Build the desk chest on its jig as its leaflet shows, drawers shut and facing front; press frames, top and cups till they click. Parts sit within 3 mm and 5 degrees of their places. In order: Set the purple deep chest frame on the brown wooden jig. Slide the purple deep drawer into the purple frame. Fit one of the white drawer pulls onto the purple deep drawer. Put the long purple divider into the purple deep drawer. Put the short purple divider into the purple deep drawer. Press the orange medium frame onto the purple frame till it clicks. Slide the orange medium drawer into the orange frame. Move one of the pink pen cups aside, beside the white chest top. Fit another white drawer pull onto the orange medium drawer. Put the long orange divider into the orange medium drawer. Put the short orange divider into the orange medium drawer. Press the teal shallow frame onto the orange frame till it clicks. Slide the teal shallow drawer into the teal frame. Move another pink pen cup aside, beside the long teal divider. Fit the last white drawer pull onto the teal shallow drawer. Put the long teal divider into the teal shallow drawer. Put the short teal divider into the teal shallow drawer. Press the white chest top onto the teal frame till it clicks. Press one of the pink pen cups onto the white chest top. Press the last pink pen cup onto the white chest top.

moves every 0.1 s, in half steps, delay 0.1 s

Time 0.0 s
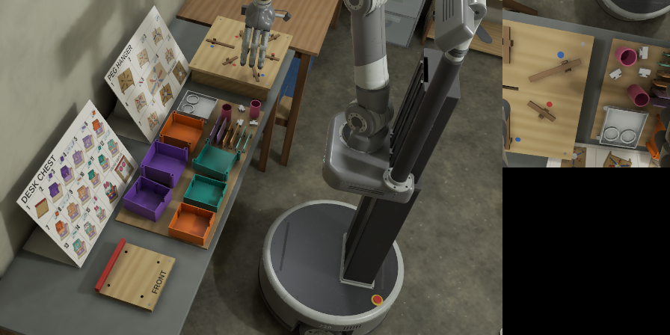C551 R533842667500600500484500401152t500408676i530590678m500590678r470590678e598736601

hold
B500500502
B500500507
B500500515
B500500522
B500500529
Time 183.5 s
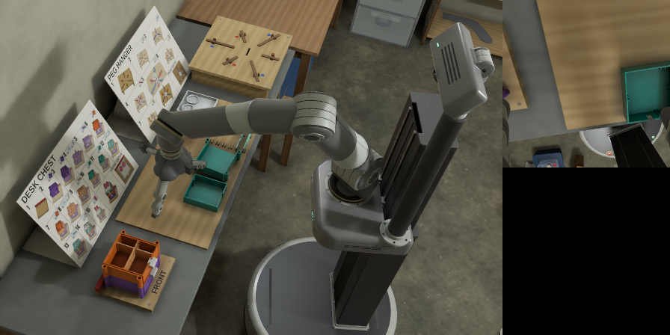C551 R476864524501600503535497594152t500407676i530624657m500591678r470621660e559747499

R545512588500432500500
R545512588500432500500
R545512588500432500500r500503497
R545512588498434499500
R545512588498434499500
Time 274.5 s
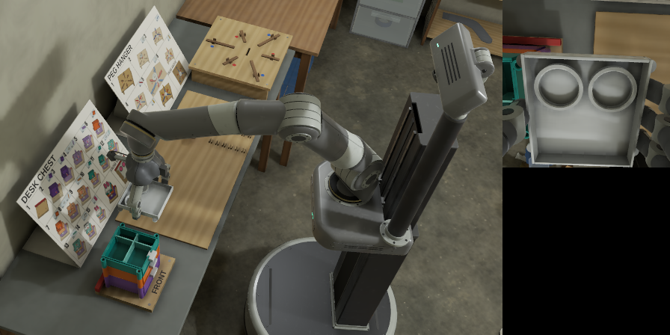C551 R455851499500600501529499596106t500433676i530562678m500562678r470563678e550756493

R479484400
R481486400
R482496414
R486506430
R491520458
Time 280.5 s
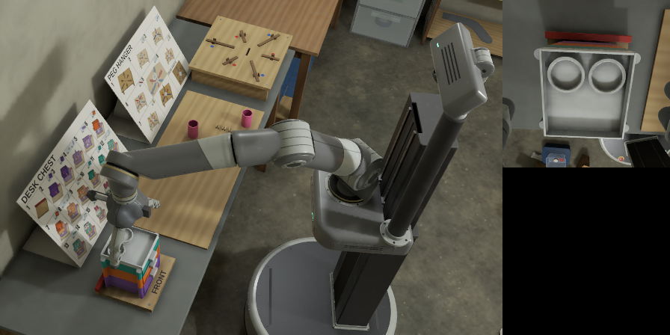C551 R449850469499600500529500596152t500410676i530590678m500590678r470621660e546764483

hold
Rr500502498
R500496500t500509500i500491500m500491500
R500488500t500513500i500488500m500488500
R500478504i500489500m500489500
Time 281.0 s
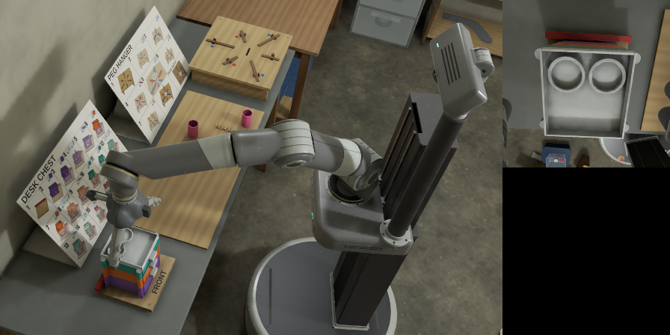C551 R449849469499600500529500596144t500415677i530582679m500582679r470625657e546764483

R503470514t500508499i500489500m500489500
R508468524t500507500i500489500m500489500
R509472538t500507500i500489500m500489500
R514482553t500507500i500489500m500489500
R516492569t500507500i500489500m500489500
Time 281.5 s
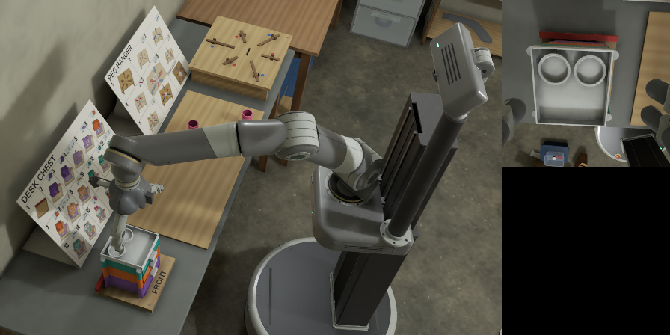C551 R451842477499600500529501596116t500426677i530566678m500566678r470625657e549759488

R519500578t500507500i500489500m500489500
R522508582501498498500t500508499i500489500m500489500
R523512580t500509499i500489500m500488500
R520516581t500510500i500488500m500488500
R520518581t500510500i500488500m500488500
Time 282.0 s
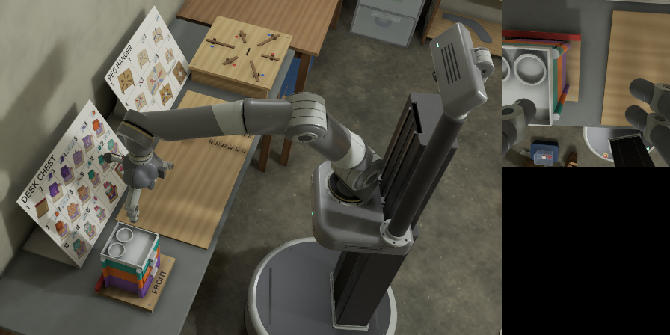C551 R457844500499600500527501596088t500438676i530549678m500548678r470625657e553752496

R521518583t500510500i500488500m500488500
R522518582t500510500i500488500m500488500e505490519
R520518581500498500500t500510500i500495500m500495500
R521520579t500512500i500495500m500495500
R522518582t500512500
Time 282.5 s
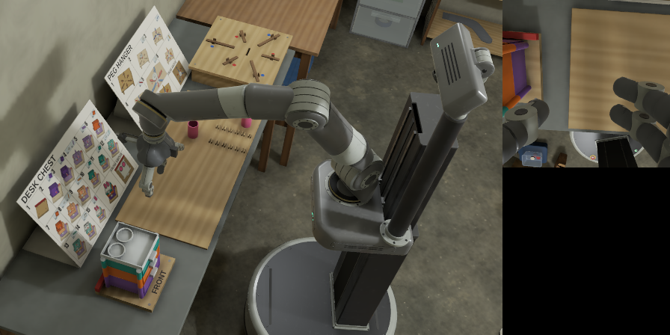C551 R463850522500600499526501596060t500452676i530535678m500535678r470625657e554749503

R522518582t500512500
R520518581t500504499i500496499m500496499r500499501
R520520581503500499500t500514497i500488497m500488497r500495504
R520518581t500503499i500498499m500498499r500500501
R523518580500498500500t500514497i500493498m500493498r500497503
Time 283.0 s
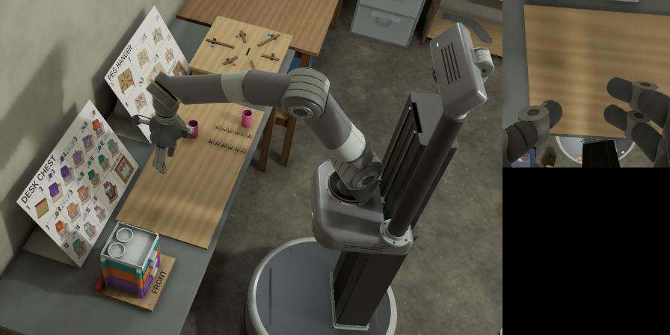C551 R469855545500600500526500597036t500466675i530526677m500526677r470622659e553748511

R522518582t500499501i500506501m500507501r500503498
R520518581
R521520579
R520520581i500503501
R522518582m500501501
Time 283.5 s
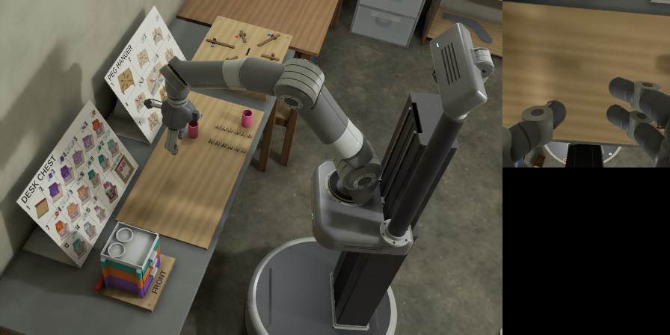C551 R474861568500600500525500597043t500466675i530532678m500532677r470625657e549749520

R522518582502498501500
R520518581
R520518581
R520518581
R522520582
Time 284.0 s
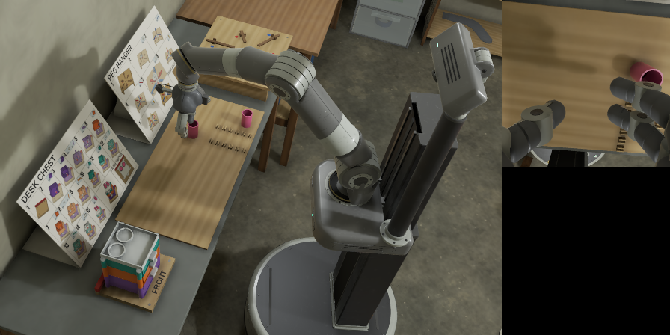C551 R480866591500600500524500597044t500466676i530532678m500533678r470625657e545752530

R521524579
R519526572500498500500
R516526562
R513524548
R509524531
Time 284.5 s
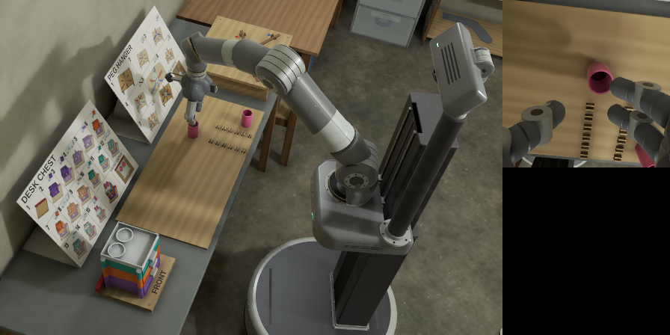C551 R485873609500600499523501597044t500466676i530532678m500533678r470625657e540758541

R504528517
R500532506
R501530503
R500522500
R500514500
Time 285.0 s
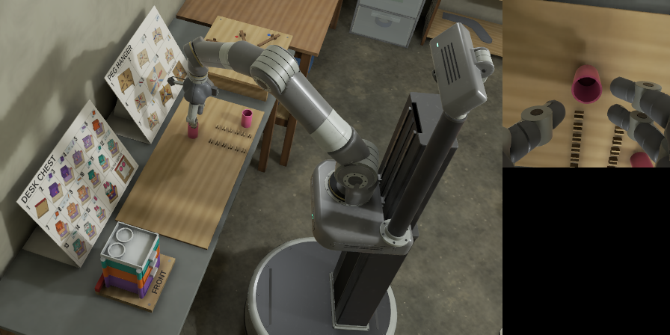C551 R486881612500600500523500597044t500466676i530532678m500533678r470625657e537762544

hold
hold
hold
R498512499503498499500
R498528499503494499500
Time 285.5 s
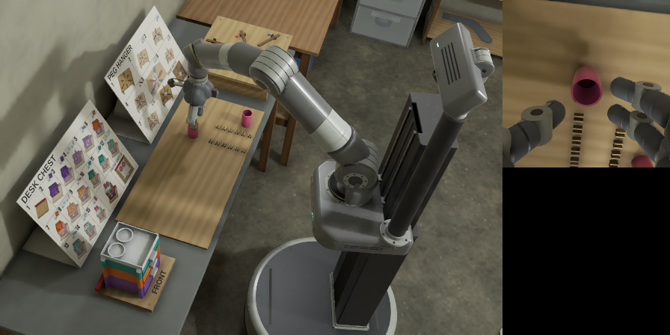C551 R486882612500600501523499597044t500466676i530532678m500533678r470625657e536762544

R499538497
R500540500
R500534500
R502524501
R502510501
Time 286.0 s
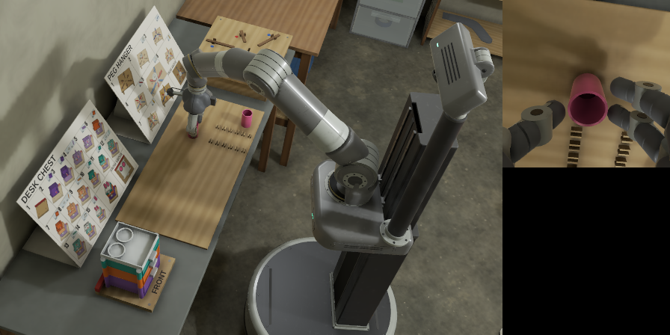C551 R485892612501600501521499598044t500466676i530532678m500533678r470625657e533766546

hold
hold
Rt500504500i500496500m500495500
Ri500495500
Rt500504500i500495500m500494500
Rt500504500i500495500m500494500
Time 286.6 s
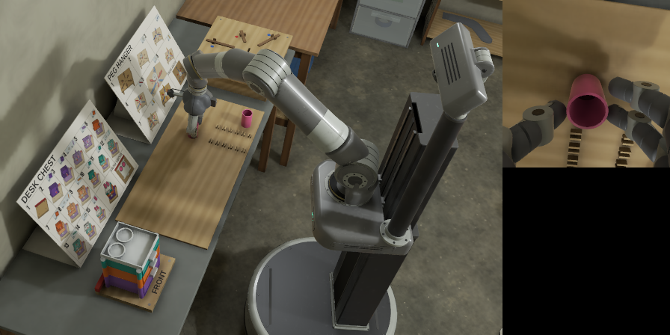C551 R485892612500600501521499598037t500469675i530529678m500529678r470625657e533766546

Rt500504500i500495500m500494500
Rt500504500i500495500m500494500
Rt500504500i500495500m500494500
Rt500499500i500495500m500500499
Ri500499500
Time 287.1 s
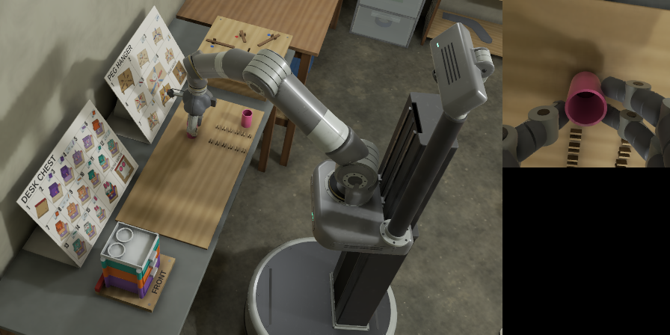C551 R485892612500600501521499598026t500473676i530522678m500522679r470625657e533766546

Rt500513496i500491497m500489496r500498502
Rt500525490i500483493m500480493r500494505
Rt500519493i500487495m500485495r500491508
Rt500519493i500486495m500485495r500492507
Rt500521492i500483494m500482494r500492506
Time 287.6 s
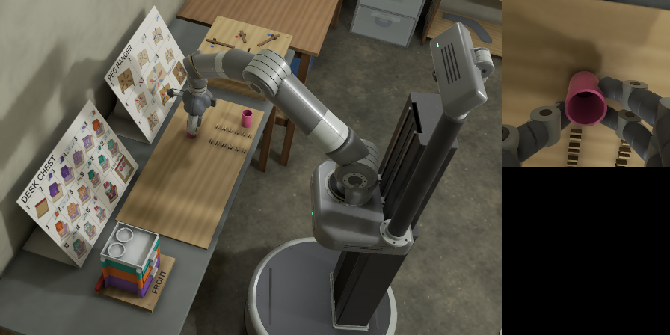C551 R485892612500600501521499598021t500475675i530520678m500520677r470618662e533766546

Rt500523491i500482493m500481493r500492506
Rr500494504
hold
R500498500m500481493
R500488500
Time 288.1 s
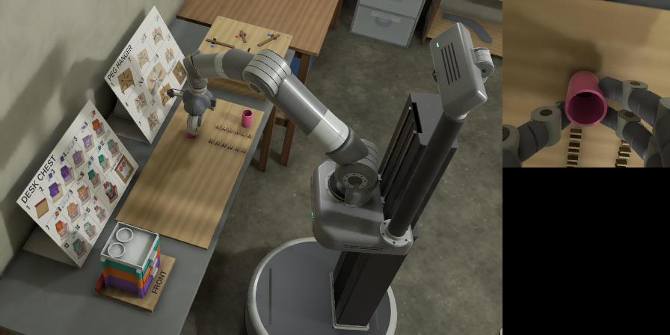C551 R485892612500600501521499598021t500476675i530520678m500519677r470605672e533766546

R499474497
R496456488500496500500
R492442476498492499500
R486438454498486499500
R481440434500478500500t500526489i500479492m500478491r500504497
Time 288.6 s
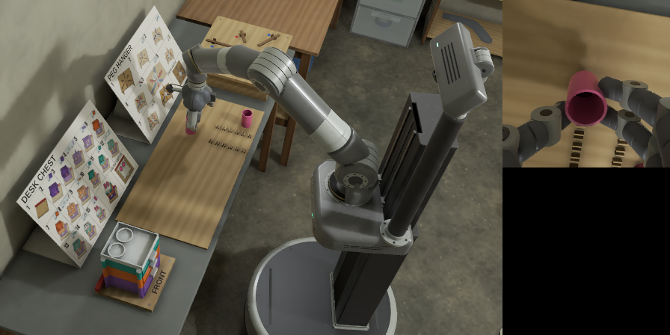C551 R484881608500600501516499599021t500476675i530520678m500519677r470604673e538760541

R476448420500474500500t500529486i500476490m500475489
R474456413498472499500t500532484i500474488m500472487
R471466409499470497500
R471470409501470498500
R472472407500470500500
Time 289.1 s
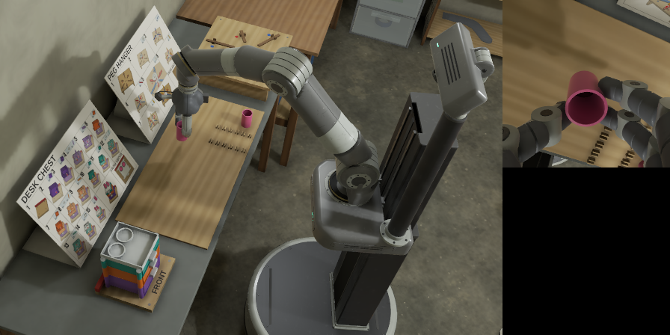C551 R477869585500600501490499599020t500476674i530520677m500519677r470602674e546751529

R472472407498470499500
R471470409498470499500
R470472407498470499500
R472472407500470500500
R472472406500470500500
